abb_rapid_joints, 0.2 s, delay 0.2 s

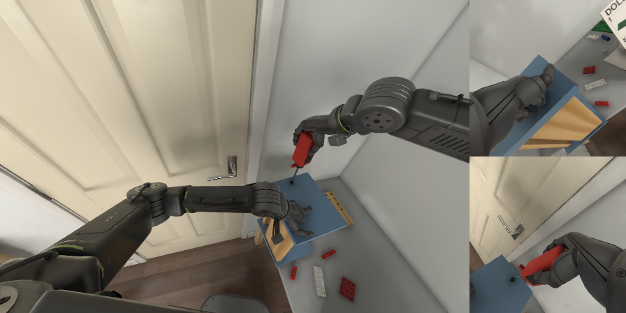R joints 101 57 -91 120 79 -61 30, 493 -143 1274, 4 -3 -100, 79 61 2, 36, tips 15 16 104, 19 66 107, 5 64 107, -11 63 104, -23 56 92. L joints 51 13 -81 109 41 -65 21, 359 -137 1061, 0 -1 -100, -33 94 -1, 0, tips 62 -73 57, 18 -34 53, -1 -75 65, -8 -31 49, -17 -31 46. Torso joints 929. Base. Camera 132 9 1599, 68 8 -73, 12 -99 0
T_ROB_R: MoveAbsJ [101.2,57.2,-91.2,120.2,79.1,-61.3,29.6], vmax, fine, tool0;
T_ROB_R: g_MoveTo 35.9;
T_ROB_R: Set_thumb [15.2,16.5,104.5];
T_ROB_R: Set_index [19.5,65.6,107.1];
T_ROB_R: Set_middle [5.2,64.3,107.3];
T_ROB_R: Set_ring [-11.0,63.1,104.2];
T_ROB_R: Set_little [-23.2,56.1,91.8];
T_ROB_L: MoveAbsJ [50.9,12.8,-81.0,109.1,40.6,-65.0,20.5], vmax, fine, tool0;
T_ROB_L: g_MoveTo 0.0;
T_ROB_L: Set_thumb [62.0,-72.6,57.1];
T_ROB_L: Set_index [17.7,-34.5,52.9];
T_ROB_L: Set_middle [-1.0,-74.6,64.9];
T_ROB_L: Set_ring [-8.4,-31.5,49.3];
T_ROB_L: Set_little [-17.4,-31.4,45.7];
Set_torso [929.0];
Set_base [0.0,0.0,0.0];

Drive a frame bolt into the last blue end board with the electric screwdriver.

T_ROB_R: MoveAbsJ [100.0,57.3,-91.7,120.4,77.7,-60.4,29.9], vmax, fine, tool0;
T_ROB_R: g_MoveTo 20.6;
T_ROB_R: Set_thumb [14.3,53.8,88.5];
T_ROB_R: Set_index [19.3,53.8,105.7];
T_ROB_R: Set_middle [5.2,47.9,102.3];
T_ROB_R: Set_ring [-10.2,48.7,100.6];
T_ROB_R: Set_little [-23.1,55.4,91.6];
T_ROB_L: MoveAbsJ [50.6,12.7,-81.5,108.3,40.4,-64.8,20.2], vmax, fine, tool0;
T_ROB_L: Set_thumb [62.1,-72.5,57.1];
T_ROB_L: Set_index [17.7,-34.9,53.5];
T_ROB_L: Set_middle [-0.6,-73.8,63.8];
T_ROB_L: Set_ring [-8.5,-31.4,49.4];
T_ROB_L: Set_little [-17.3,-31.4,45.5];
Set_base [0.1,0.0,0.0];
